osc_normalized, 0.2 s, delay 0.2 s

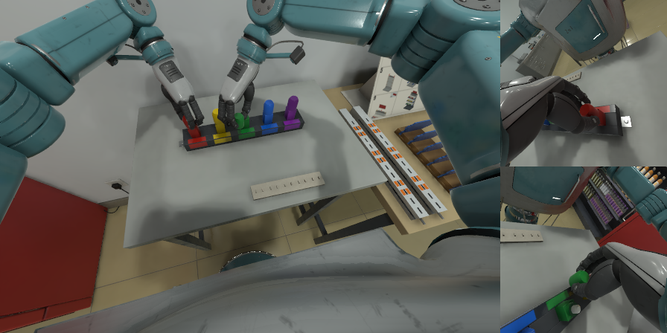R 512 -68 103, 1 1 -100, -51 86 0, 22, tips 16 29 124, 24 65 125, 6 65 125. L 553 61 94, 0 1 -100, 85 53 0, 27, tips 23 -25 124, 25 -69 126, 5 -66 124. Base. Camera 186 -16 423, 48 -12 -87, -25 -97 0

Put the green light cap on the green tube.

[0.055, -0.032, -0.001, 0.004, 0.010, 0.197, 0.86, 0.000, 0.000, 0.000, 0.000, 0.000, 0.000, 0.000, 0.000, 0.000, -0.099, 0.031, 0.085, -0.002, -0.014, 0.234, 0.07, -0.008, 0.001, 0.000, 0.000, 0.000, 0.000, 0.000, 0.000, 0.000, 0.000, 0.000, 0.000]
